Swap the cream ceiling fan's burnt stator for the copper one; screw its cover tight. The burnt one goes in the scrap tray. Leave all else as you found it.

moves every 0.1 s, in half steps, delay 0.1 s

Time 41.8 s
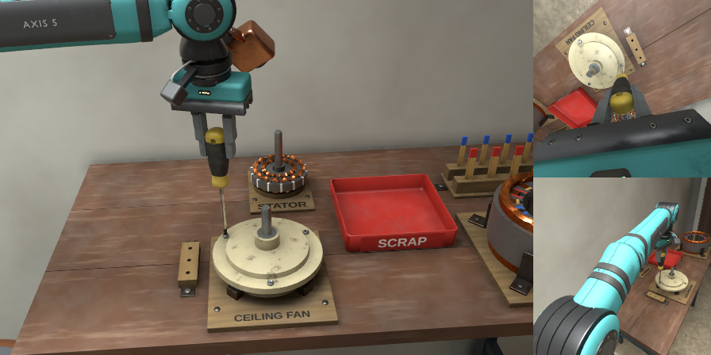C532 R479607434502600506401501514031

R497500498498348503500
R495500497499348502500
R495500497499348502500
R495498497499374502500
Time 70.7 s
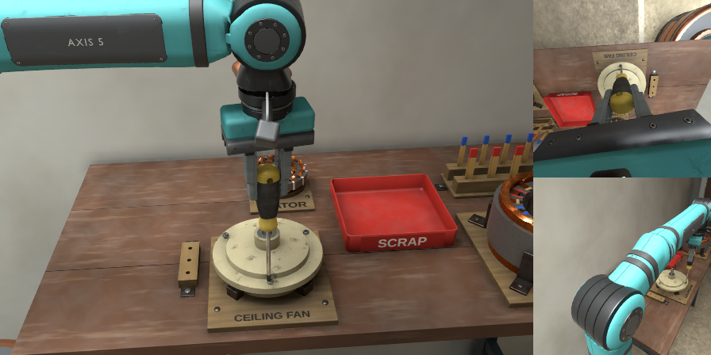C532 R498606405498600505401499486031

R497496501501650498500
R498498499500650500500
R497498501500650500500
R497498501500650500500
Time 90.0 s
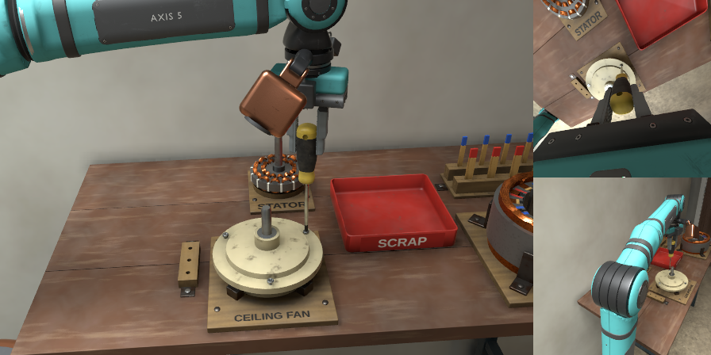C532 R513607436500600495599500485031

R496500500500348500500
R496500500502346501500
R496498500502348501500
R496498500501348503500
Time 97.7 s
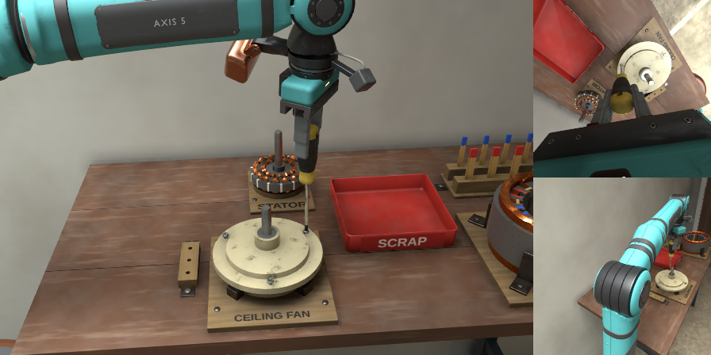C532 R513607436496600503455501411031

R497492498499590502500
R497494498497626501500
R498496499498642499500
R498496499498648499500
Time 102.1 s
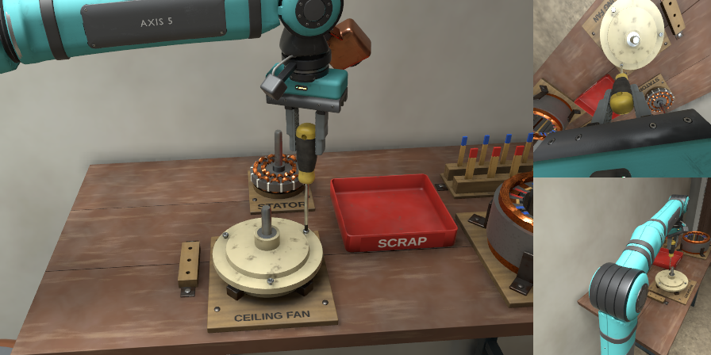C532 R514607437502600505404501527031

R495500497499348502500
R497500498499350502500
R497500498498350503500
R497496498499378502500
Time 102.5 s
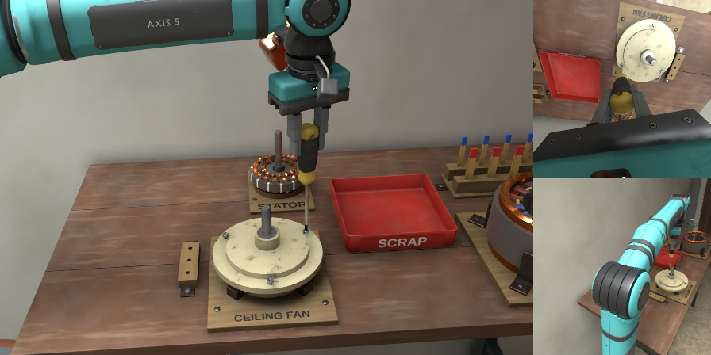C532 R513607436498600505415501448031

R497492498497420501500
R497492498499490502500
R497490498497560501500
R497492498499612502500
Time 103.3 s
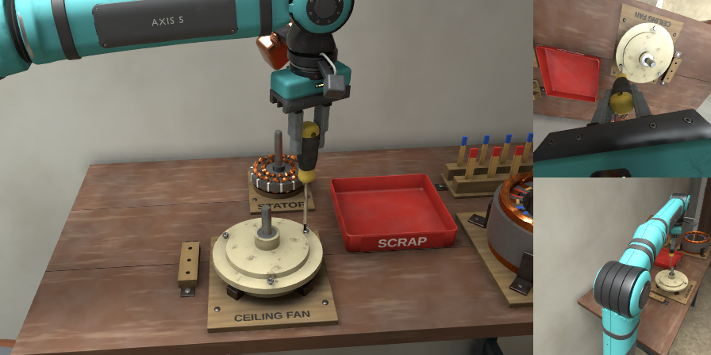C532 R513606436497600505409499460031

R498496499498650499500
R497496498501650498500
R497496498499650497500
R497496498499650497500
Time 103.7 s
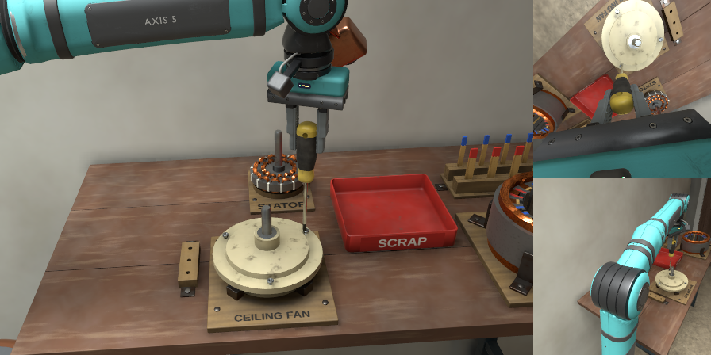C532 R513606436501600504408499539031

R496498500498650499500
R497498501498650499500
R498496499498650499500
R498496499498650499500
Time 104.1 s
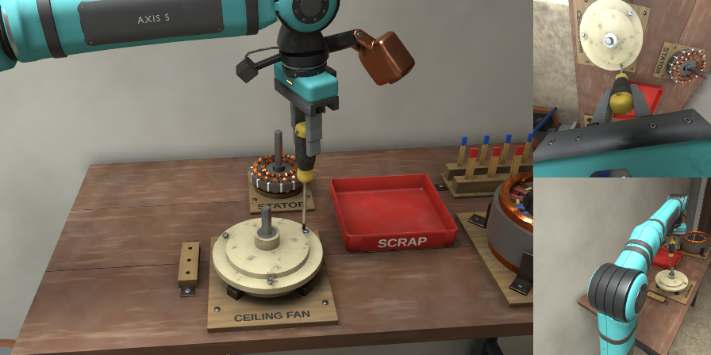C532 R513606436504600502465500594031

R498496499500650500500
R497496498498650499500
R497496498498650499500
R497498498498650499500
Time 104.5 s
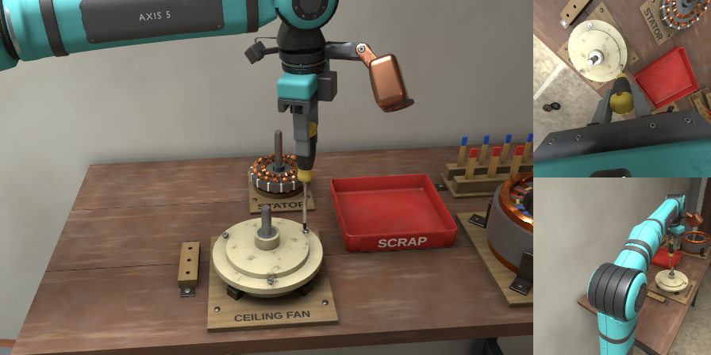C532 R513606436504600498544500590031

R497498498500650500500
R497498498500650500500
R497496498500650500500
R498498499500650500500
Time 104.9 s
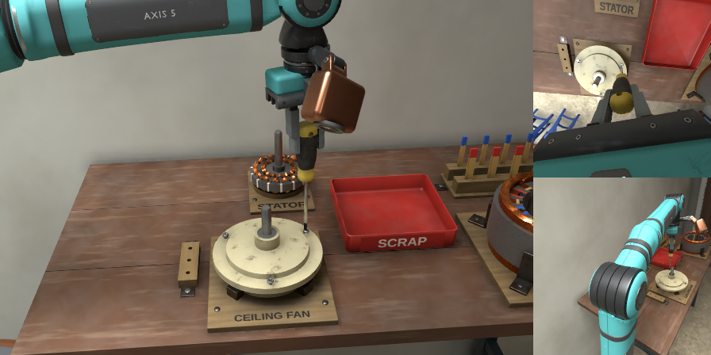C532 R513606436502600495596500529031

R497502501500650500500
R498504499500630500500
R497504498499586502500
hold
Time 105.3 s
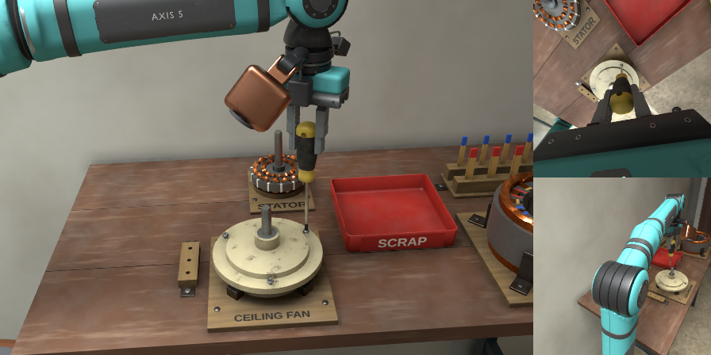C532 R513606436498600495587499451031

R497500498500514500500
hold
hold
R498500499500454500500
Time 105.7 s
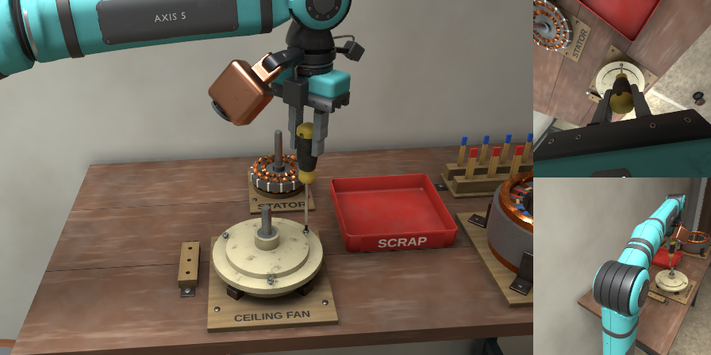C532 R513607436497600496577500436031

R498500499500408500500
R498500499500368500500
R497500501500354500500
R497500501500350500500
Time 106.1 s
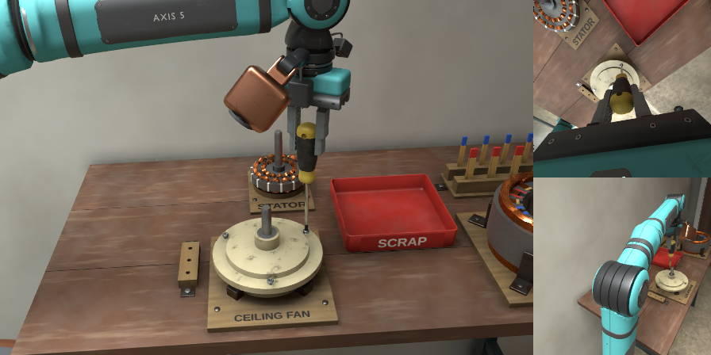C532 R513607436498600495594500466031

R497500501502348501500
R497500498502348501500
R497500498502348501500
R496500500502348501500
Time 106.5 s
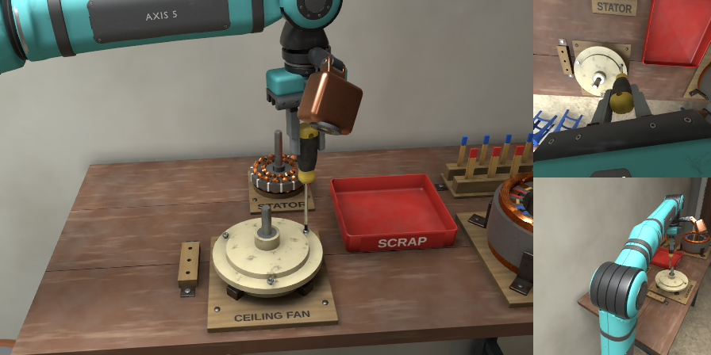C532 R514607436503600495590500545031

R496500500502348501500
R496500500501348503500
R496500500501348503500
R496500500501346503500
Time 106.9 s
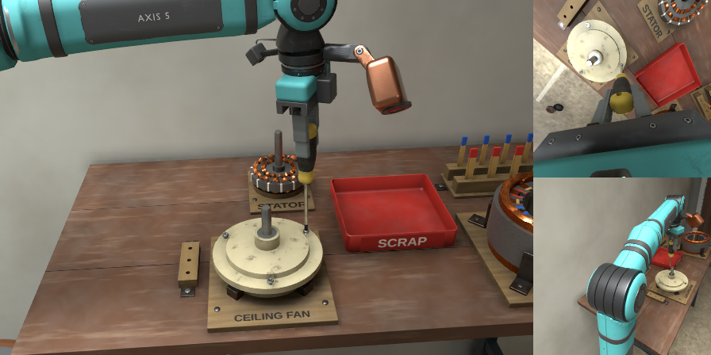C532 R514607436506600498529500596031

R496500500501346503500
R496500500501346503500
R496500500501348503500
R494500498501348503500
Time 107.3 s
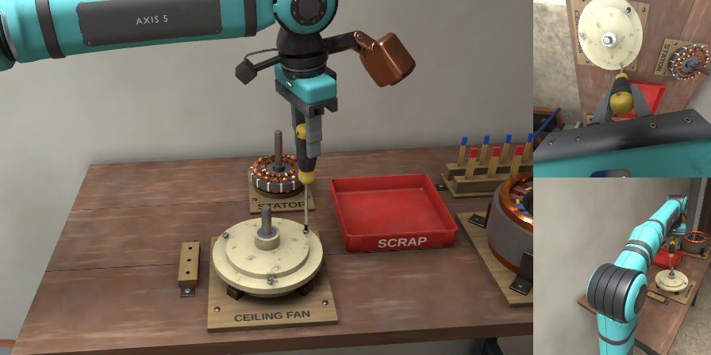C532 R514607436505600503450500587031

R494500498501348503500
R494500498499348502500
R497500498498348503500
R497500498498348503500
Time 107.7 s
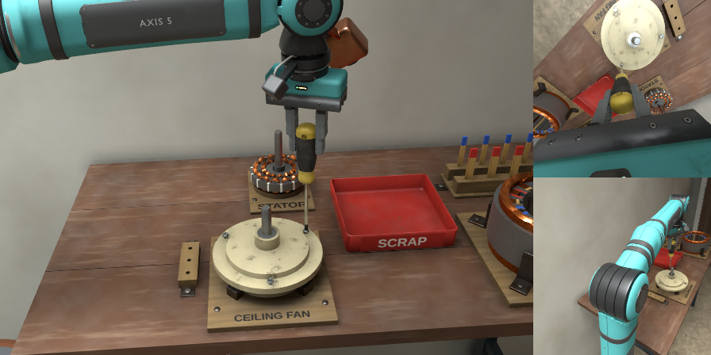C532 R513607437502600506403501523031

R497500498498348503500
R495500497499346502500
R495500497499350502500
R497496498499384502500
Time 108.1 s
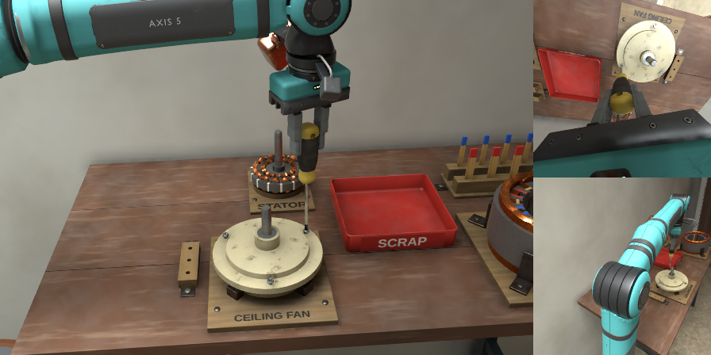C532 R513607437498600505416501445031

R497492498
R497492498499504502500
R497492498499570502500
R497492498499618502500
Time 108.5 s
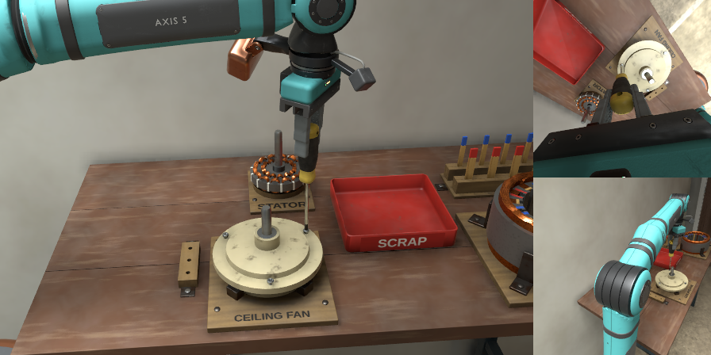C532 R513606437495600503451500413031

R497496498500640500500
R498496499500646500500
R497496498500648500500
R498496499500650500500
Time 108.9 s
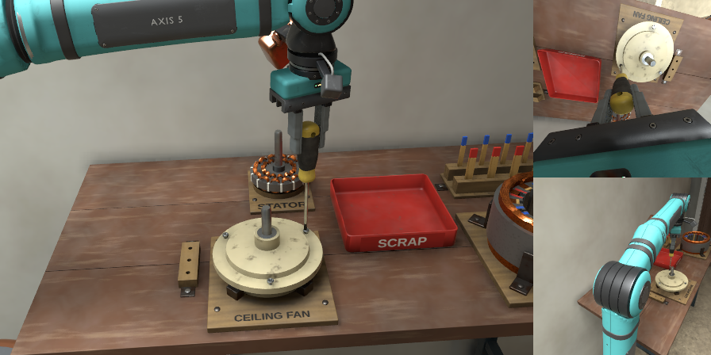C532 R513606436498600505407500463031

R498498499498650499500
R498498499499650497500
R497498498499650497500
R497498498499650497500
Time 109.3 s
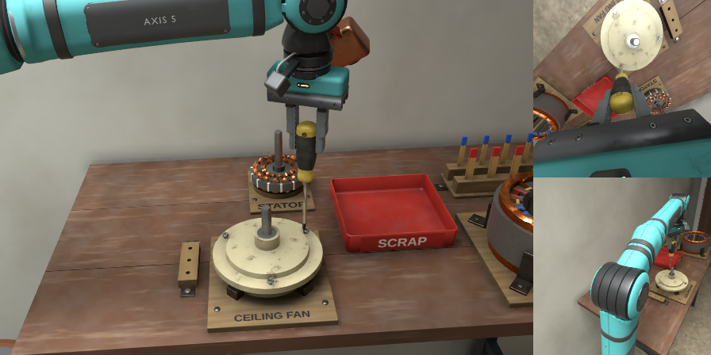C532 R513606436501600505409499542031

R497498498498650499500
R498498499498650499500
R498498499498650499500
R498498499500650500500
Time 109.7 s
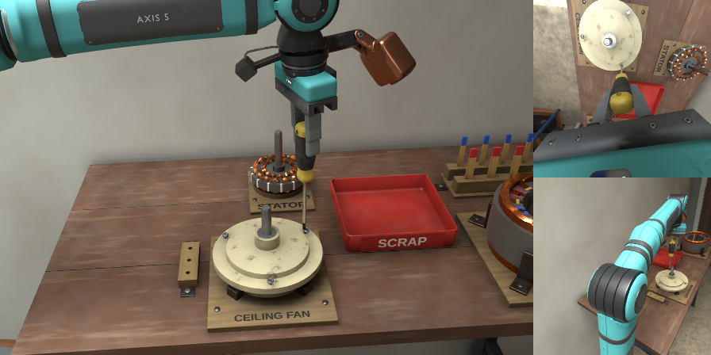C532 R513606436505600502469500595031

R497498501500650500500
R496498500500650500500
R497498498498650499500
R497498498498650499500
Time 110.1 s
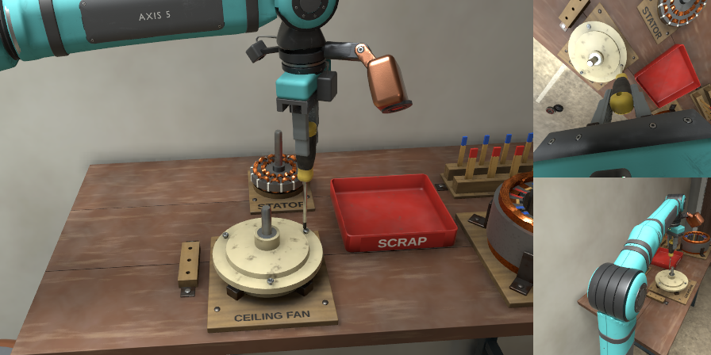C532 R513606436504600498548500588031

R497498498500650500500
R497496498500650500500
R497496498500650500500
R498498499499650502500
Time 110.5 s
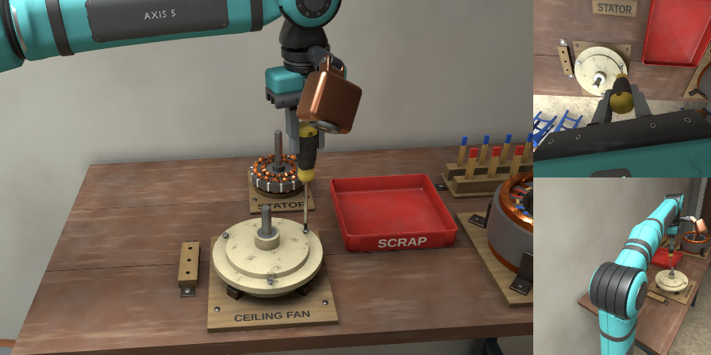C532 R513606436502600495597499525031

R498504499499650502500
R498504499499594502500
R497502498500506500500
R497502498500422500500
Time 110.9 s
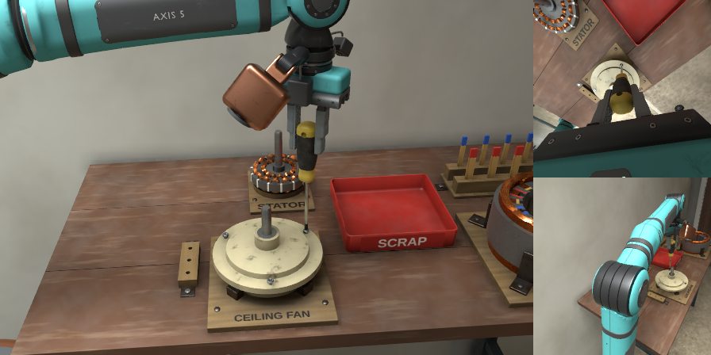C532 R513606436497600495587500450031

R497502498502372501500
R498502499500354500500
R498502499500350500500
R497502501500348500500
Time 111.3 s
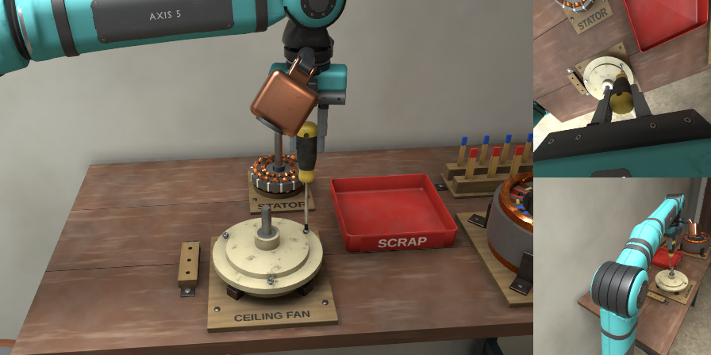C532 R513606436500600494600500497031

R497502501502348501500
R497502501501346503500
R496500500501348503500
R496500500502348501500
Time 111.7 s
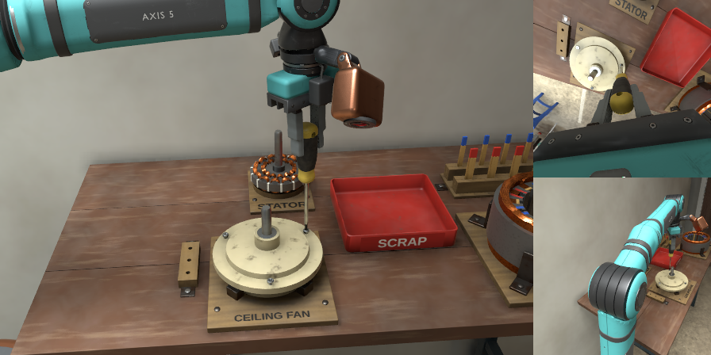C532 R514607436504600496571500571031

R494500498502348501500
R496500500501348503500
R496500500501348503500
R496500500501348503500
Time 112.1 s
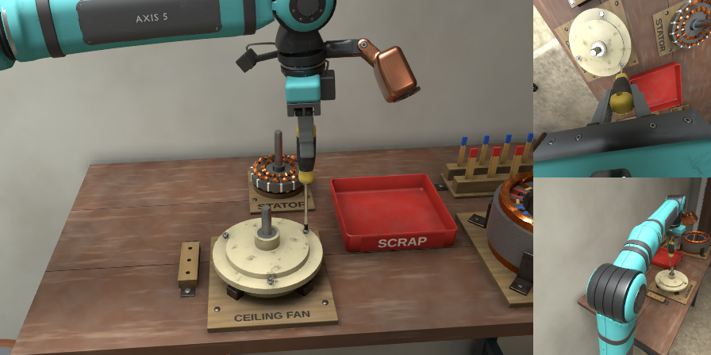C532 R514607436506600500497500600031

R496500500501348503500
R494500498501346503500
R496500500500346504500
R495500497500348504500
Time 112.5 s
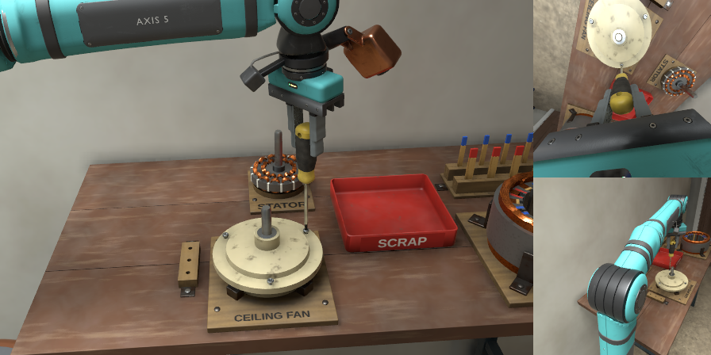C532 R513606437505600504425501566031

R495500497498348503500
R495500497499348502500
R495500497499348502500
R497500498499348502500
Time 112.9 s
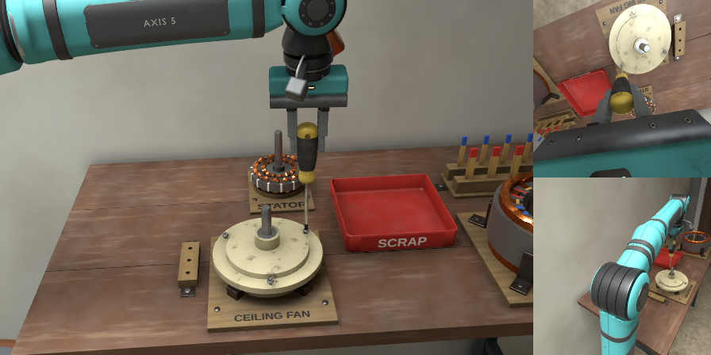C532 R513606437500600506400501491031

R497500498498348503500
R497500498499368502500
R497500498499410502500
hold
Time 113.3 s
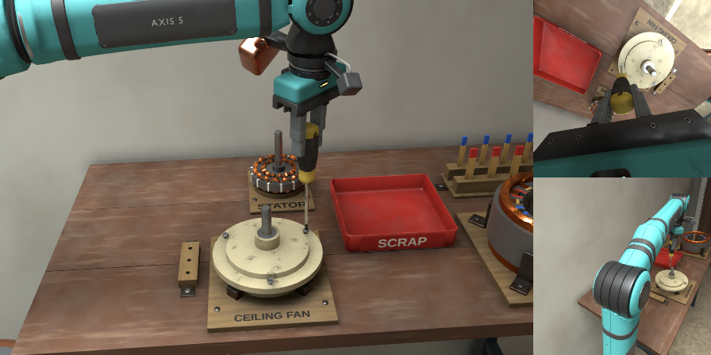C532 R513606436496600504438501422031

hold
hold
hold
R497496498
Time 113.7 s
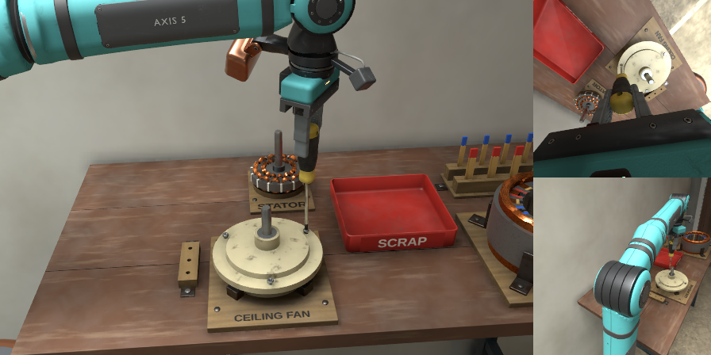C532 R513606436496600503454500411031

R497492498499506502500
R497492498499544502500
R497492498499588502500
R497494498497626501500
R497494498500642500500
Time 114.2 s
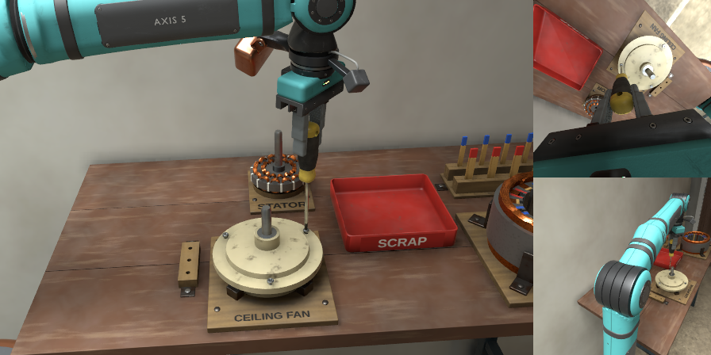C532 R513606436496600503433500426031

R497496498500648500500
R497496498500648500500
R498496499500650500500
R497498501500650500500
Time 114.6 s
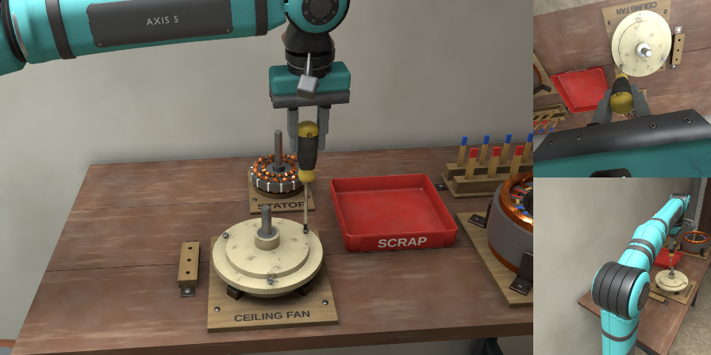C532 R513606436500600505400500497031

R497498501500650500500
R498498499499650497500
R497498498499650497500
R497498498499650497500
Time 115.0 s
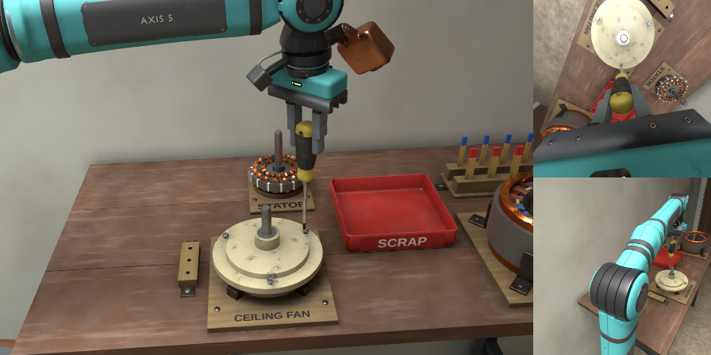C532 R513606436503600504429500571031

R497498498498650499500
R498498499500650500500
R498498499500650500500
R498498499500650500500
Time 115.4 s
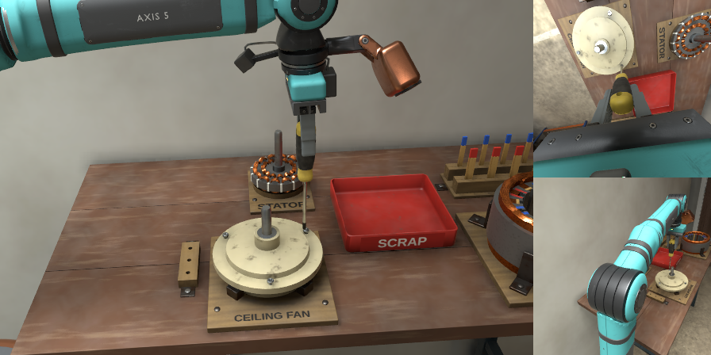C532 R513606436505600500503500600031

R497498498498650499500
R497498498498650499500
R496498500497650501500
R496496500500650500500
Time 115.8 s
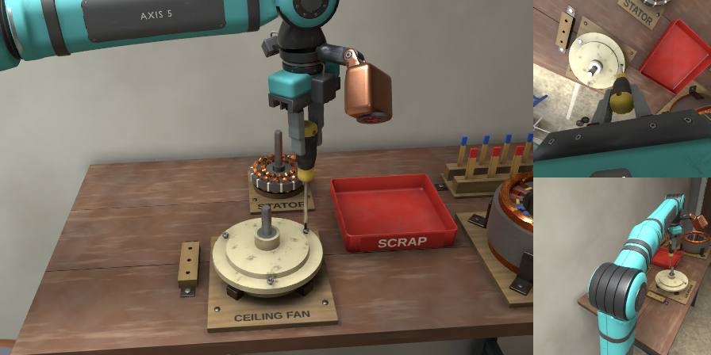C532 R513606436504600496575500566031

R497496498500650500500
R497496498500650500500
R497500498500650500500
R498504499500644500500
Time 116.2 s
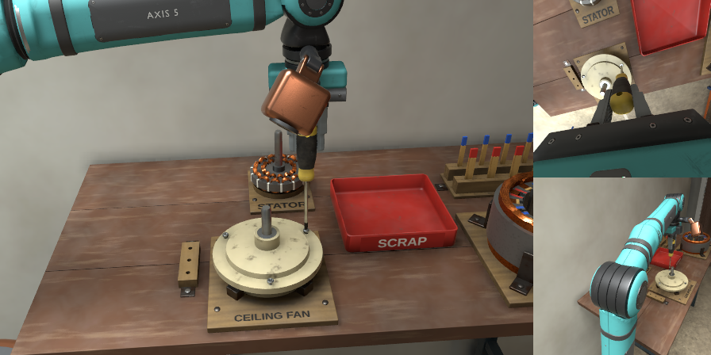C532 R513606436500600494600499491031

R498504499502576501500
R498502499501488503500
R498502499502408501500
R498502499500368500500
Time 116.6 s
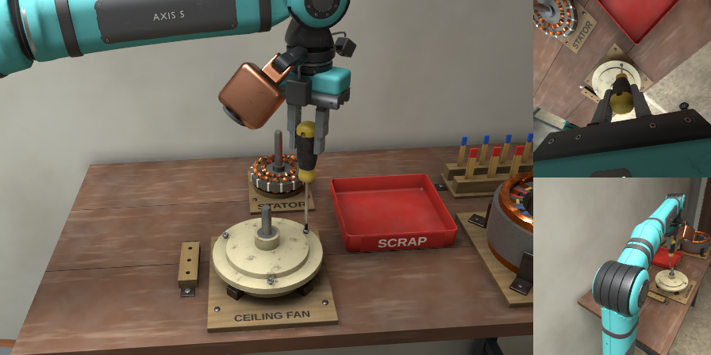C532 R513606436498600495590500456031

R497502501500352500500
R497502501500348500500
R497502501502348501500
R496502500502348501500
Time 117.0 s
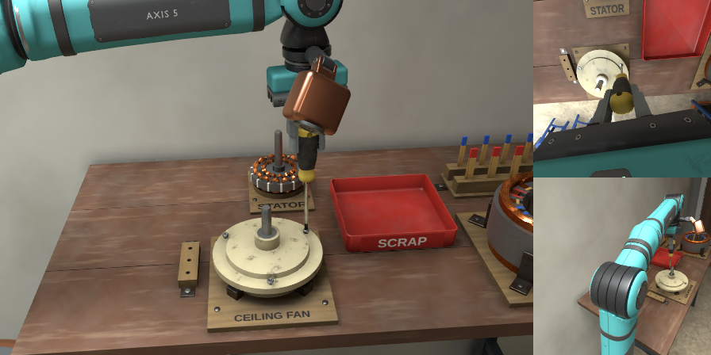C532 R513606436502600494595500531031

R496502500502348501500
R496500500501348503500
R496500500501348503500
R496500500501348503500
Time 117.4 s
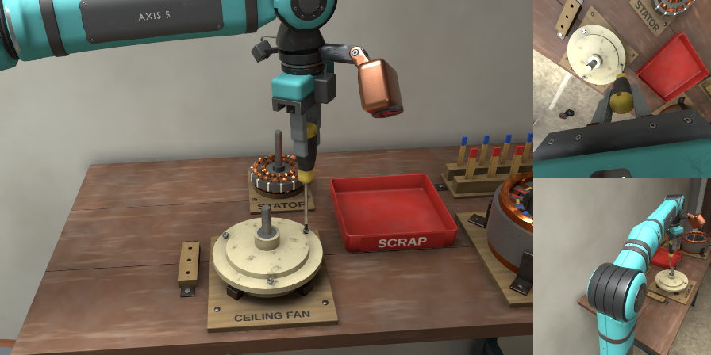C532 R513606436506600497543500591031

R496500500501346503500
R496500500501346503500
R496500500501346503500
R497500498501348503500
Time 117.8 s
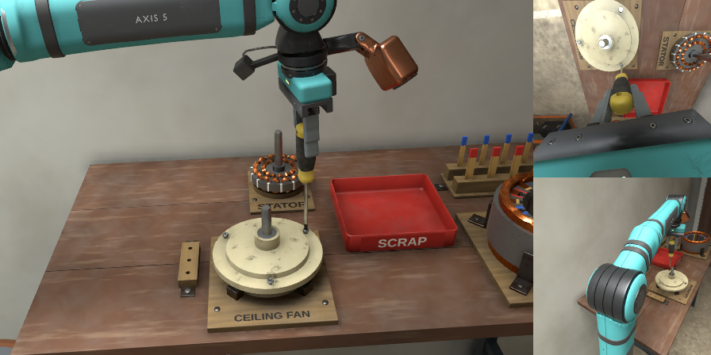C532 R513606436506600502463501593031

R495500497501348503500
R495498497501348503500
R497498498501348503500
R496498500499348502500
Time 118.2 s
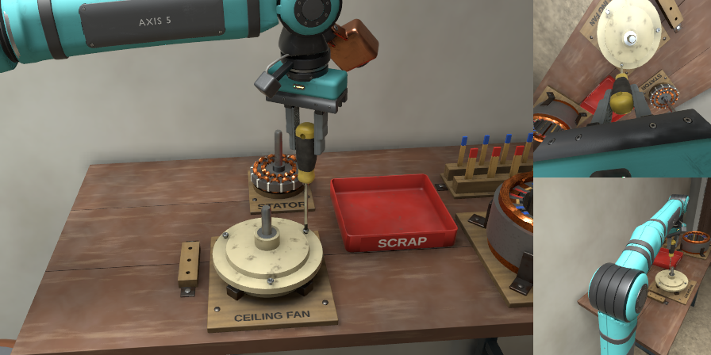C532 R513606436503600505407501536031

R497498498499348502500
R495498497499348502500
R497498498499350502500
R497498498499350502500
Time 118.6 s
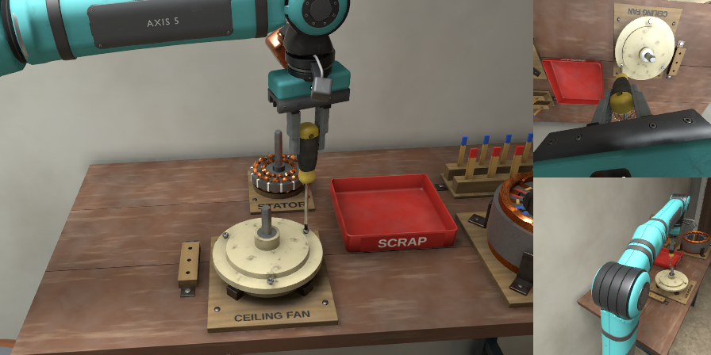C532 R513606436498600505410501456031

R497498498499378502500
R497498498499422502500
hold
hold
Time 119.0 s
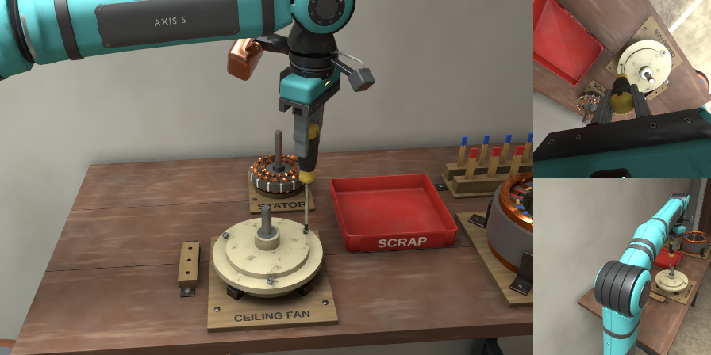C532 R513606436495600503453500412031

hold
hold
R497494498499500502508
R497486498
R497472498
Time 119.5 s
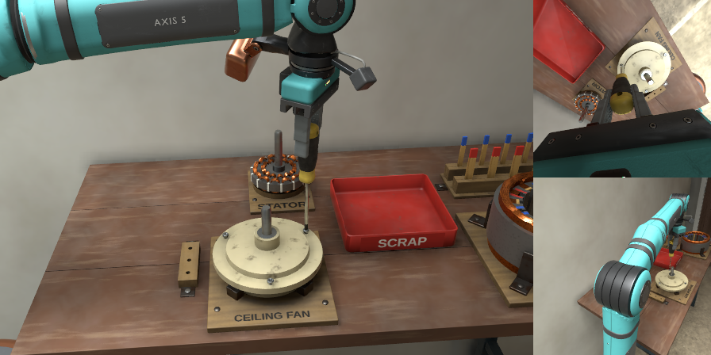C532 R513606436495600503455500411031

R496460500
R489458498497502501508
R481462500498504499500
R457464496494508498500
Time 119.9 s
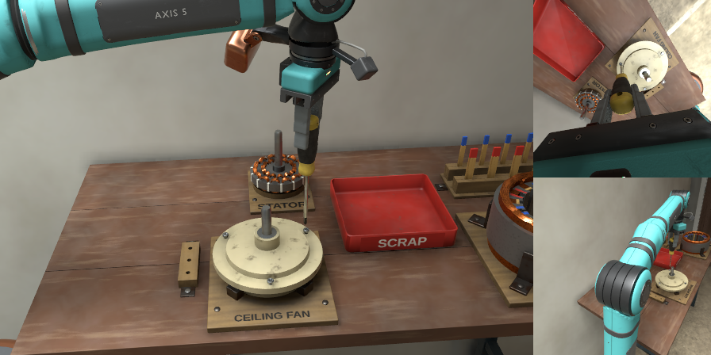C532 R513602436495600502455499411032

R431460496492514497500
R399462494486522496500
R376468494482530495500
R360482493475540494500
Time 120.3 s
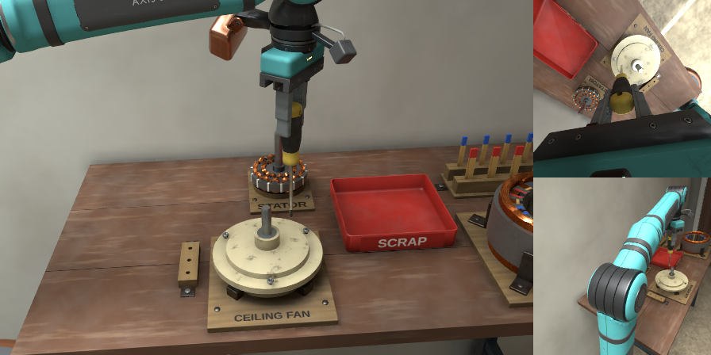C532 R505597436496600498449496414032

R352498490472548492500
R350516489468556487500
R348530488463562483500
R351546487460568477500
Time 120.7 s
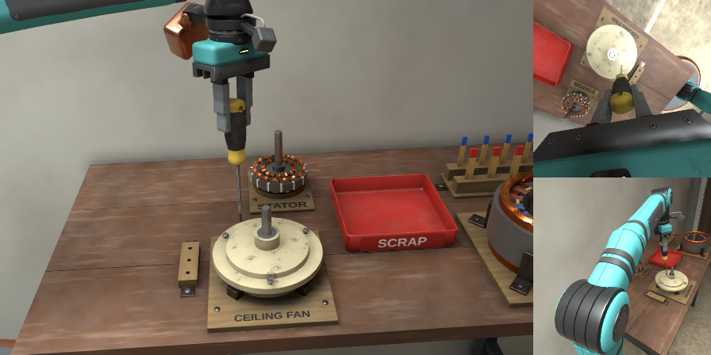C532 R483596435498599485430488430032

R358560487460570474500
R370578488460568470500
R385592490463564469500
R407604497472554473500
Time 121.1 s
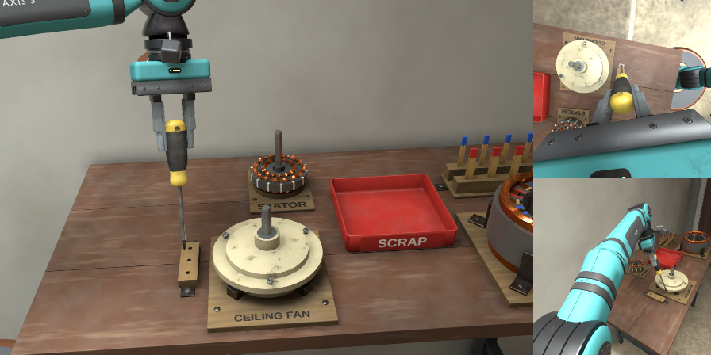C532 R460605433502593463408487463032

R426610507484542478500
R450610525503528485500
R466608542518518490500
R481602559535510497500
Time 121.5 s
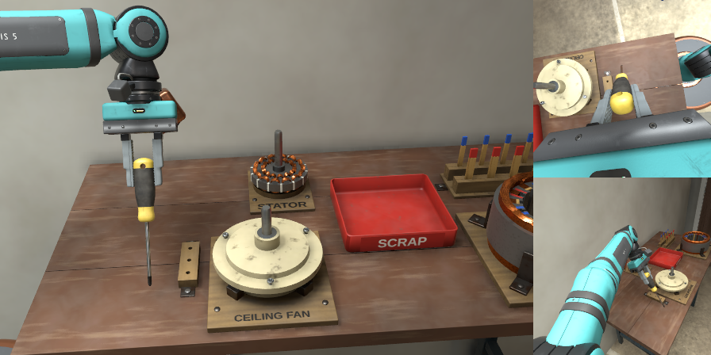C532 R448622433503587452401497490032

R487596568547504501500
R492592568553502503508
R495588563553500503500
R496586554548500503500
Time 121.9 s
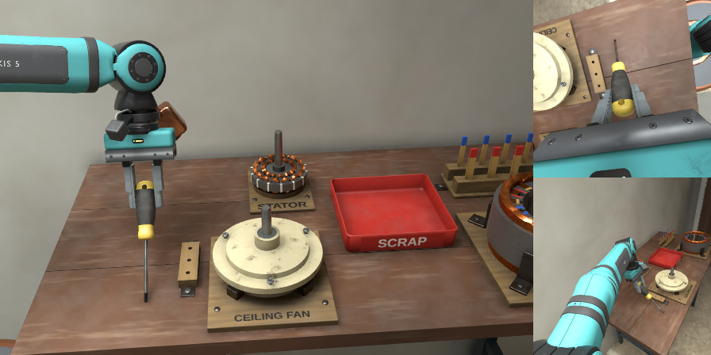C532 R445638443502595470400500493032

R497584546542500501500
R497574534532500502500
R496562524523500501500
R497544515516500501500
